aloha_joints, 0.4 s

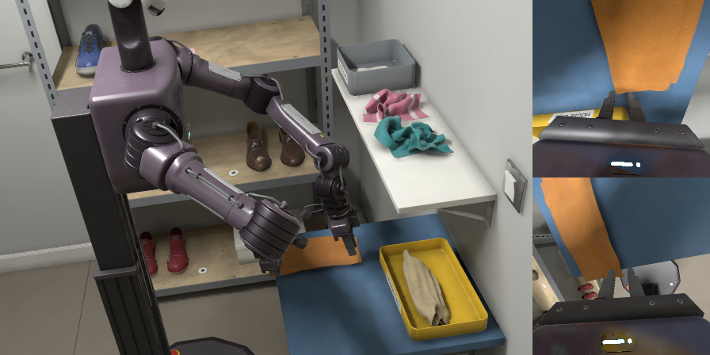R joints 70 44 -123 117 -29 -30 -23, 311 -80 55, 13 31 -94, -22 -92 -33, 22. L joints 62 5 -93 63 -57 -30 122, 523 -45 53, 24 -9 -97, 28 96 -2, 22. Torso joints 857. Base. Camera 240 -1318 1207, 4 82 -57, 99 -12 -9
[1.080, 0.095, -1.617, 1.091, -1.000, -0.520, 2.127, 0.20, 1.225, 0.771, -2.146, 2.041, -0.501, -0.529, -0.395, 0.20, 0.857, 0.000, 0.000, 0.000]

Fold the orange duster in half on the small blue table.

[1.107, 0.316, -1.687, 1.306, -0.846, -0.393, 1.845, 0.17, 1.193, 0.821, -2.079, 2.012, -0.471, -0.480, -0.227, 0.17, 0.857, 0.000, 0.000, 0.000]
